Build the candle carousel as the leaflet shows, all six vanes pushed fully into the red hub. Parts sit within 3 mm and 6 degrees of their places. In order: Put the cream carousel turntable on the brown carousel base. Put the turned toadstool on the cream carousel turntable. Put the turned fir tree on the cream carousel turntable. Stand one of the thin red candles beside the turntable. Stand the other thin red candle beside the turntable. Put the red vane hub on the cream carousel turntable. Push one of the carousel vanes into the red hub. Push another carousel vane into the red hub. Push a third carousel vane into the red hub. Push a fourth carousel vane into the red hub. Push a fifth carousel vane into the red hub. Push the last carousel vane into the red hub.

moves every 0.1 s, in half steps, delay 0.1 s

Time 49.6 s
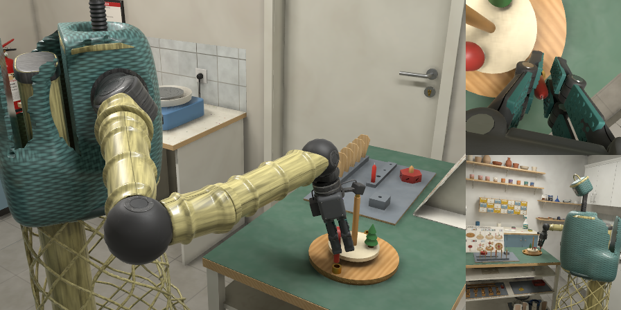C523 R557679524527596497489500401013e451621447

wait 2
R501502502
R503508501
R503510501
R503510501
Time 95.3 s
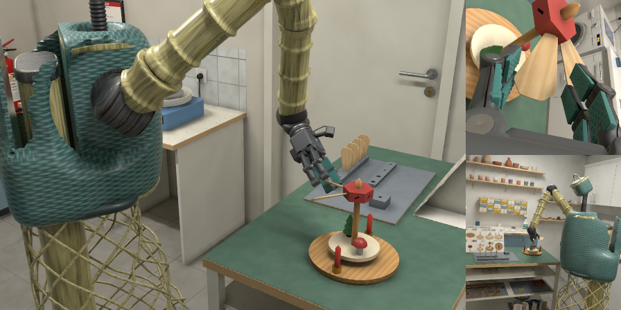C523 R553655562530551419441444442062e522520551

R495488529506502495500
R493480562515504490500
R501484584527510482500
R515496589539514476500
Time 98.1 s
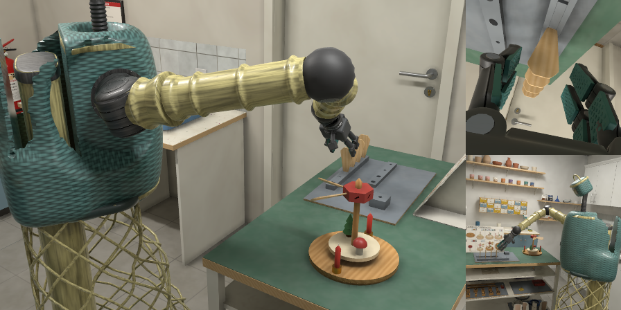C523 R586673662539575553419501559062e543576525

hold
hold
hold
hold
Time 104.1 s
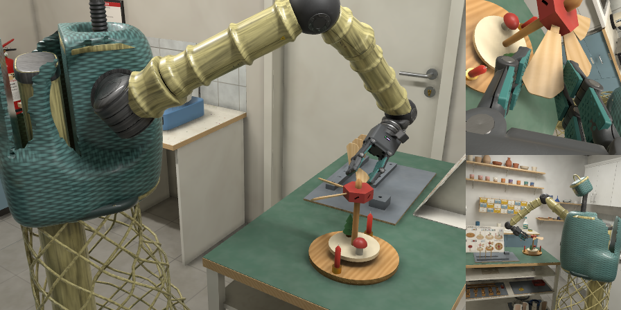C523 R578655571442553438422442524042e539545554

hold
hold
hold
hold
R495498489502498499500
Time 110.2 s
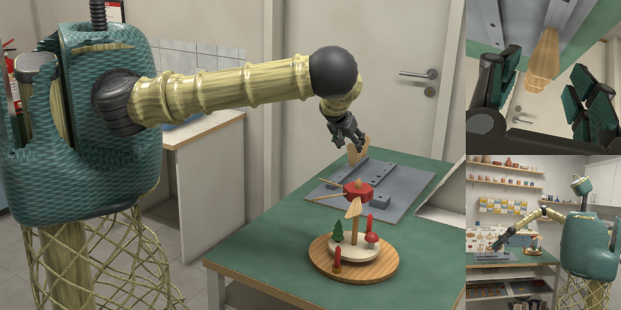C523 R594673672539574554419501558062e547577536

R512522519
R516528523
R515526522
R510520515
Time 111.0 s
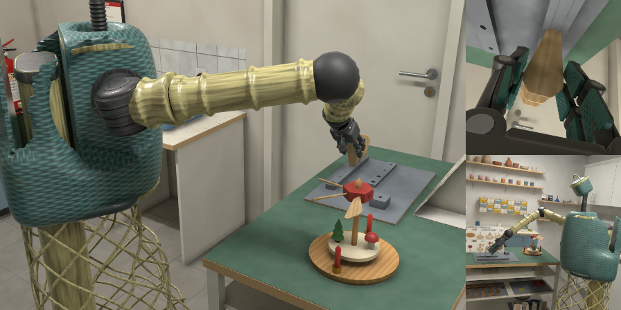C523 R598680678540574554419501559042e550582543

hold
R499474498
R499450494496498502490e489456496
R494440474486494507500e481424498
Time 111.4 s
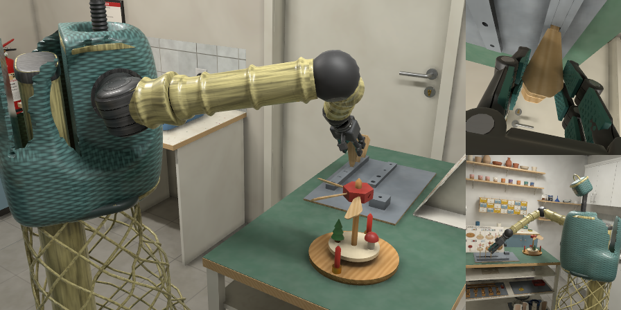C523 R598677677540574554419501559042e550581543

R489450452475492512500e477420494
R490462429467490519500e477440480
R486476413461486524500e482468473
R483484402457482530500
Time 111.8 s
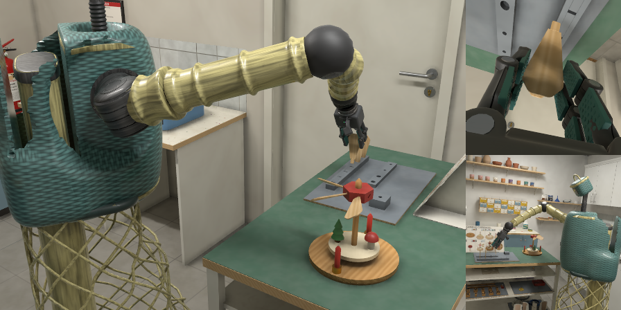C523 R596667666529587541416503553042e546567540

R483486397454480534500
R480486396454478534500
R480486396455478536500
R481486393456478537500
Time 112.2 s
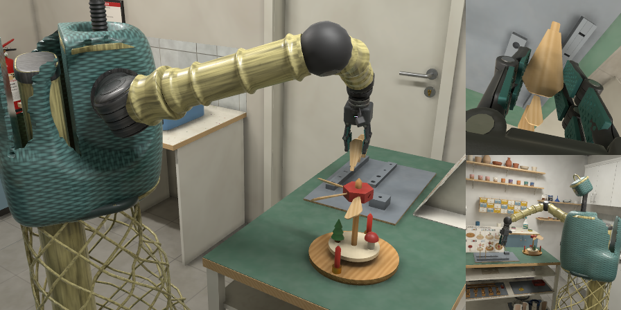C523 R593664644504599514408498540042e543564535

R481484393457480539500
R481484393458480541500
R481484393459478543500
R481486393460480542500
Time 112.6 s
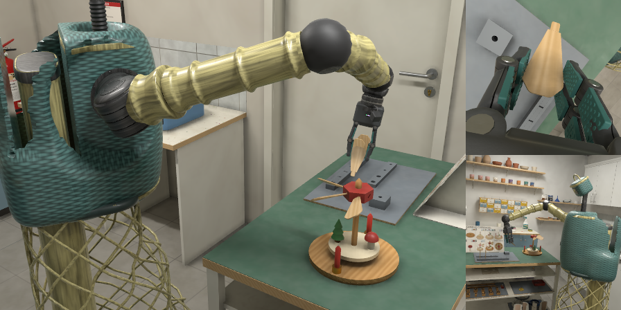C523 R589661621476596483406481528042e543563535

R483484394461480544500
R482484391462480545500e507500523
R479484390465482546500e503478538
R478484393469486542500e496454551
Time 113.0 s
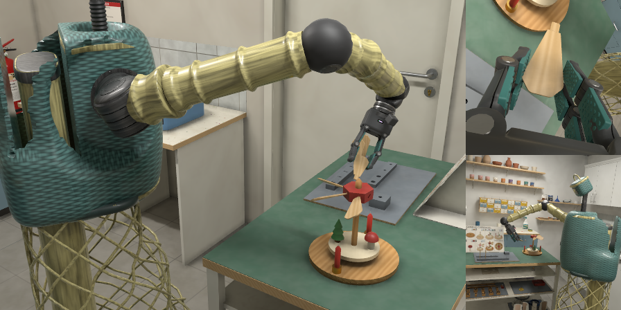C523 R585658598453576456412459523042e544563538

R479484399473488536500e493444557
R482488419481492525500e489450546
R485492443491496513500e488460530
R490498467496498504500e492476515
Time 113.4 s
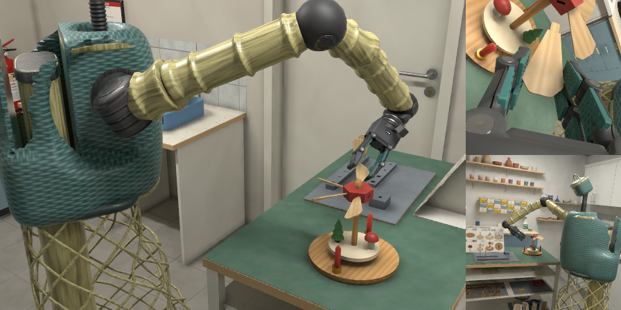C523 R581655579441556442421443525042e542553547

Re497490508
hold
R500498500
hold
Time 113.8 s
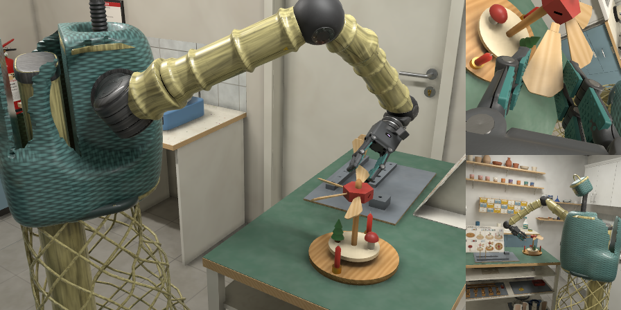C523 R580655576441555441422443525042e541550549

hold
hold
hold
hold
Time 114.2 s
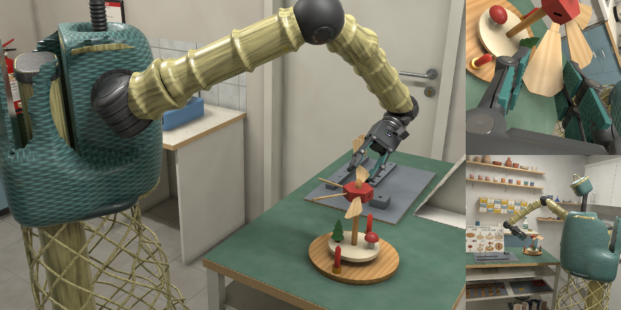C523 R580655576441555441422443525042e541550549

hold
R495498489497498499500e496490506
R490498480496494500500e492480511
R492496484e492478515
R496498491e495482516
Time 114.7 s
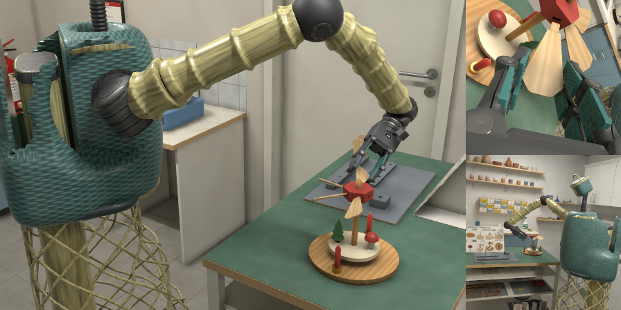C523 R580655574442554440421443525042e540548550

R496498493
R496500493
R498500492
R496498493
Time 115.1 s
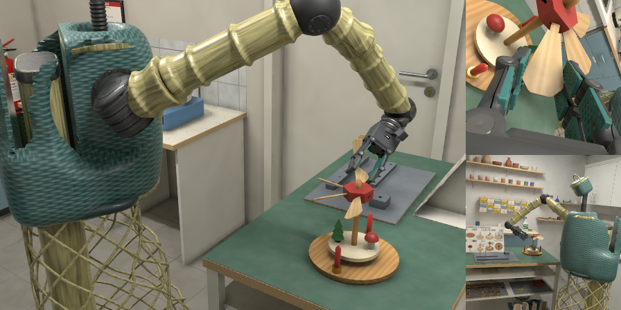C523 R579655571443554438421443524042e539545552

hold
hold
R500500500
hold
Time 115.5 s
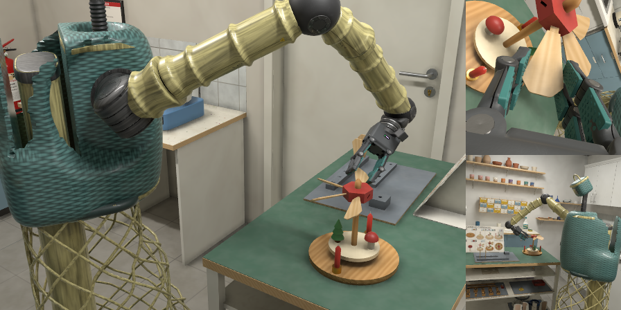C523 R578655570443554438421444524042e539545551

hold
hold
hold
R493498490500498500500
R488496481502494499500
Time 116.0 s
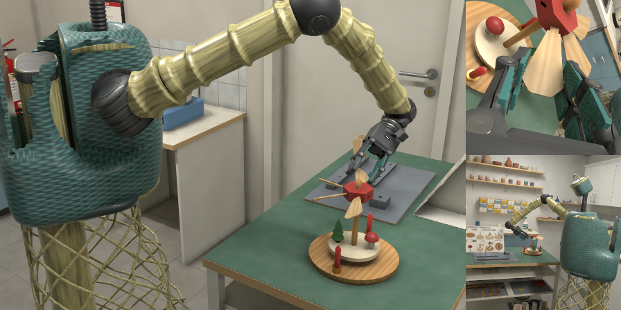C523 R578655570443554438421443524042e539545551

R480496487502484499500
R473498500500472500500
R464500509500460500500
R459500507500452500500
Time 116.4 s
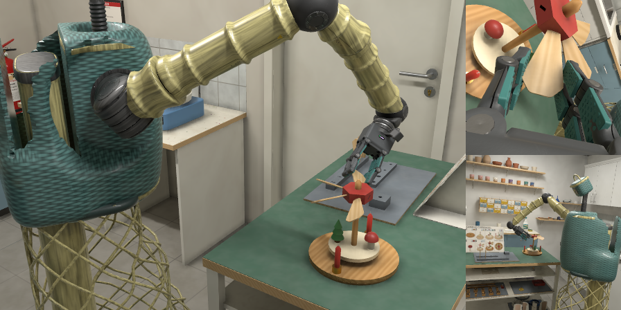C523 R575654568448555434419443517042e536541549

R455498500500448500500
R455498495501450502500
R456500493500450500500
R457502490498450501500
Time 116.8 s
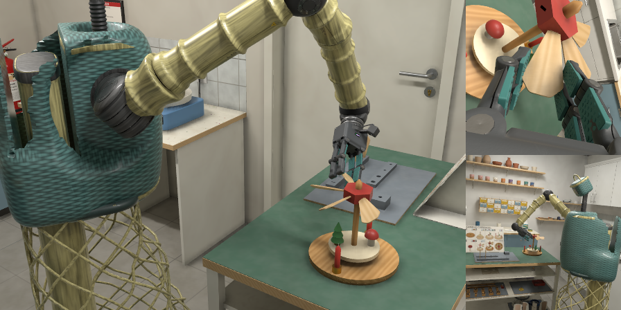C523 R566654568479554419419444483042e531533549

R457502486498450501500
R462500481497452499500
R464502477497454499500
R469502478497456499500
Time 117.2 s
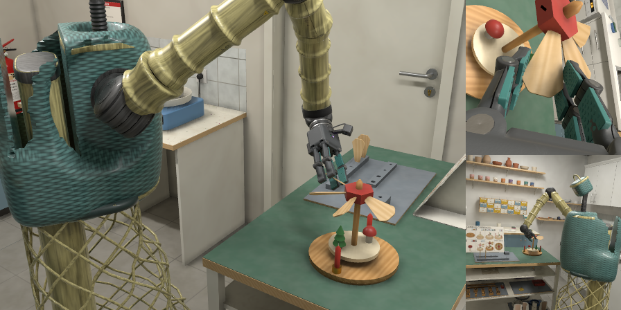C523 R557655565511553416431443455042e526526548

R475502481497464499500
R484502486497476499500
R498500496497496499500
R507500505500510500520
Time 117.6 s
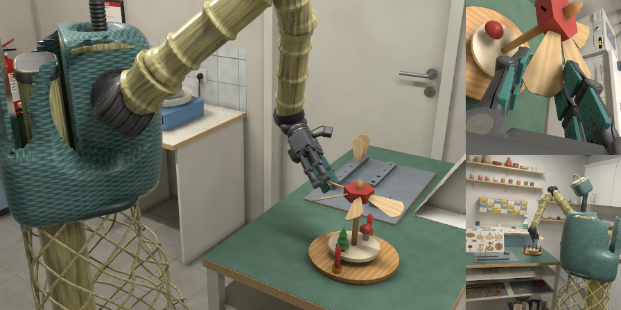C523 R552655561532552421444443440042e522522546

R508500507500510500500
R502500504
hold
hold
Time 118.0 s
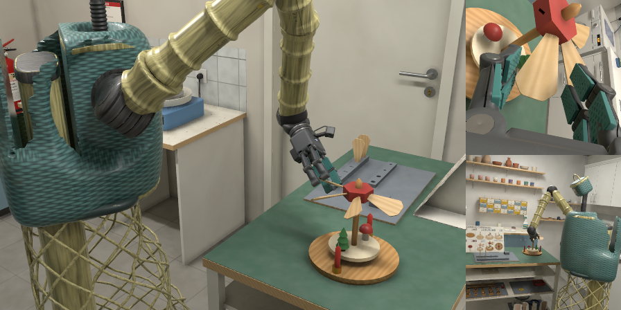C523 R553655562530551420442443442062e523523547

hold
hold
hold
R497488530504502496500
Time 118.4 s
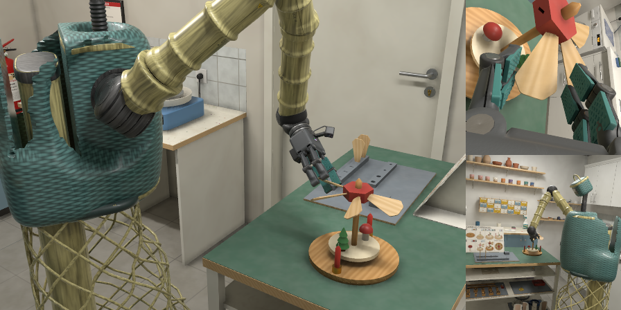C523 R552655562530551420442443442062e523523547

R498480563513506491500
R509484591527510482500
R523496600539514476500
R535506599547518472500
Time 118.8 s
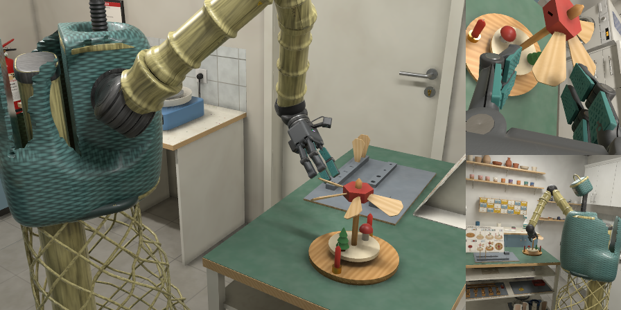C523 R553653574531557424436454439062e522521550

R541512591551520472500e511522468
R543514591552522474500e514528464
R541514591553522476500e515530468
R541516591552524479500
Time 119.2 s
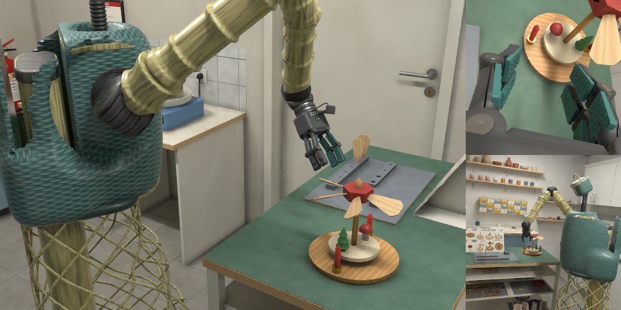C523 R561654594534575443421490440062e524525546

R543514592553526481500
R543516592554528482500
R541514591555528484500
R541514591554528487500
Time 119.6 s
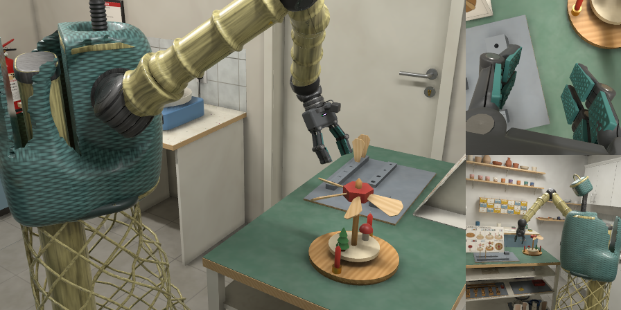C523 R569658613536587466411521459062e528531542

R543514591555528490500
R543514591556528492500
R543514591555530495500
R541514591555530498500
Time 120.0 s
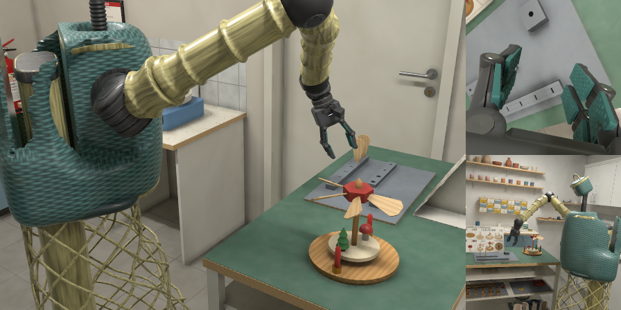C523 R578661633539592493408538491062e533540540

R541514591555528499500
R541512591555528502500e530568488
R542512589556528506500
R543516591555528508500
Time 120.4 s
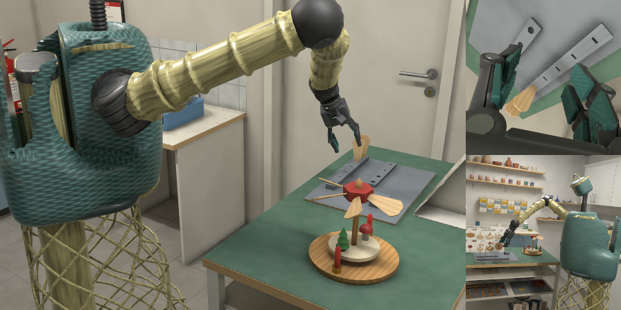C523 R587664653540590520410535526062e540552540

R543518592555526511500
R543522592552524510500
R543528583545520509500
R535530561530512507500
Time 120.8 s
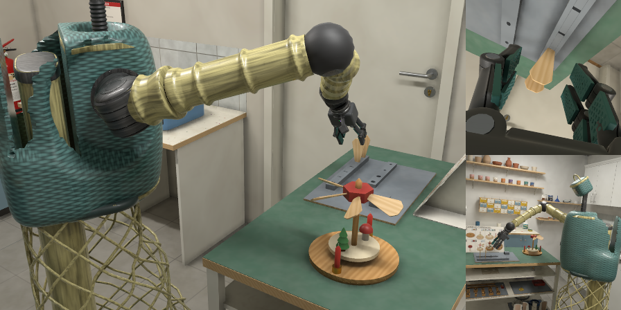C523 R595667670539582542415515550062e547568542

R525528541518506505500
R512516521509504500500
hold
hold
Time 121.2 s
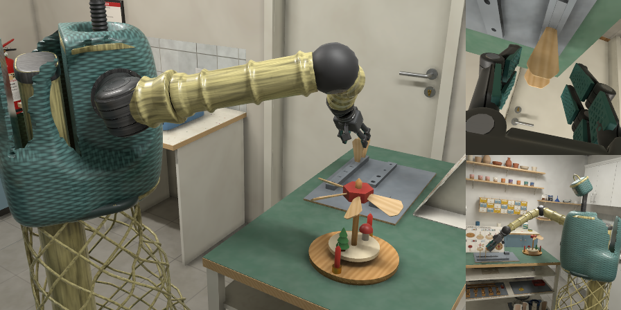C523 R601673682539575553419501559062e550578547

hold
hold
hold
R499500503
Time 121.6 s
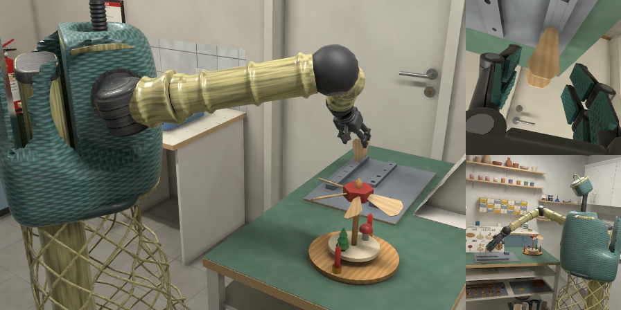C523 R601673682540575553419501559062e550579546

hold
R501500502
hold
hold
hold
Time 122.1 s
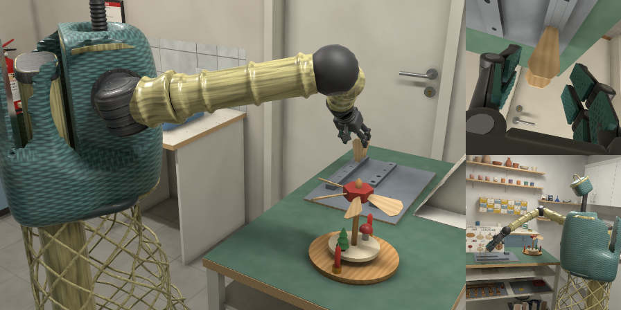C523 R601673682540574553419501559062e550579547

R505512511
R512526519
R513530522
R514524520
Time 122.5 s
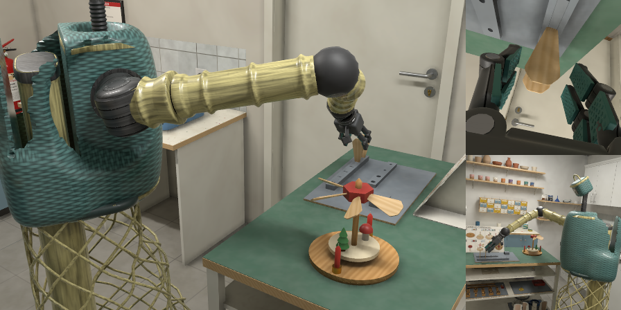C523 R602676684540575553419501559062e551580549

R510518515
R507514510500500500474
R505508506
hold
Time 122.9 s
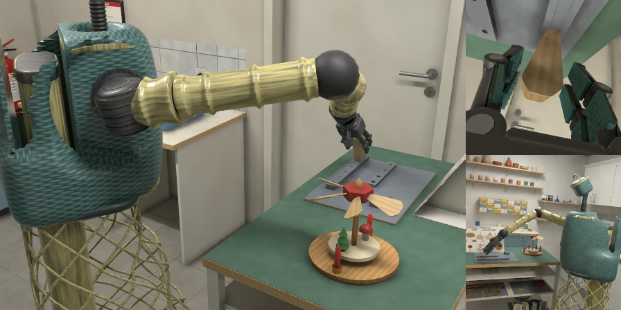C523 R605680688540575553419501559048e553583554

hold
hold
R499474498
R496446493496498502490
R493438472487496506500e484438486
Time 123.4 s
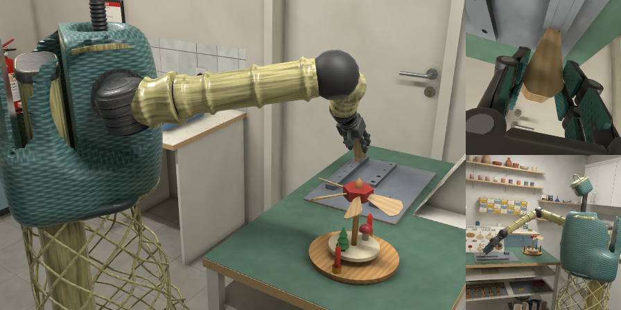C523 R605679688540575553419501559042e552582554

R487450446477492512500e481438480
R482466419468488520500e480448470
R479476399460484527500e481464462
R474482388455480531500e486482462
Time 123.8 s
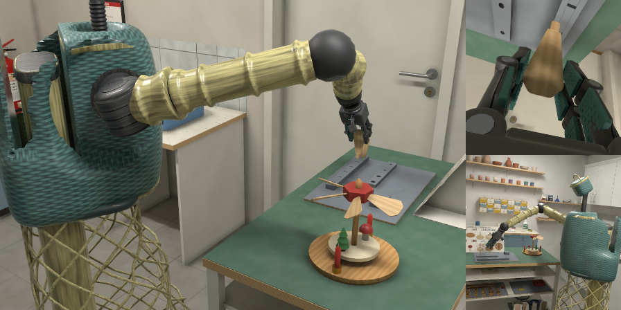C523 R603668677531584544416503555042e549570549

R471486383452480535500
R472486380453478536500
R473486382453478536500
R473486382456478537500
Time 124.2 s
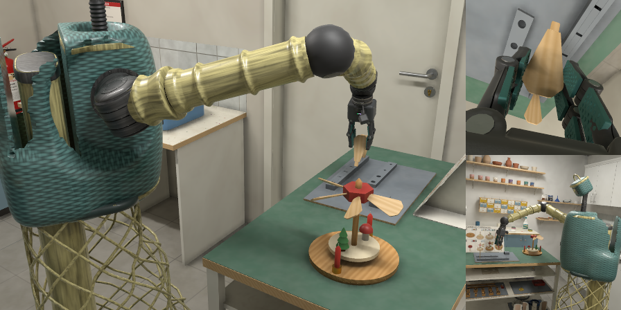C523 R598665652506598517409498541042e546567541

R472486380457480539500
R474486379459480543500
R474484379460478545500
R474484379460478545500
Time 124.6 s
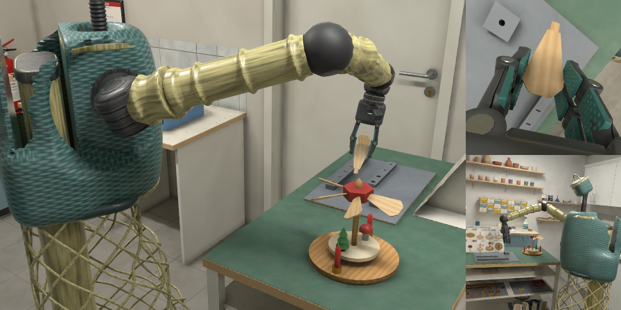C523 R593662630482598490406486531042e545565539

R474484379462480545500
R472482380463482547500e499478525
R471484378465484546500e494444550
R474484388469486540500e489432559
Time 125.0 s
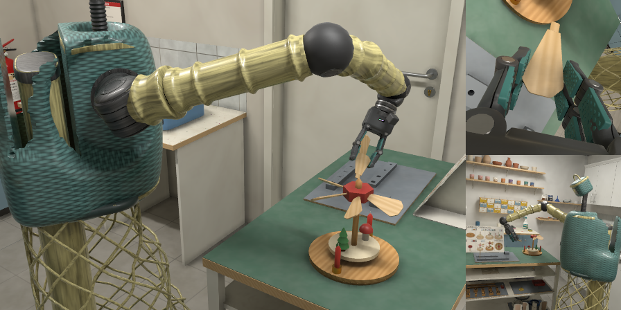C523 R587658601453578458412460524042e544564540

R474484399476488532500e487438555
R479490421486492521500e487450542
R485494443492496511500e487462529
R491498469e492478515
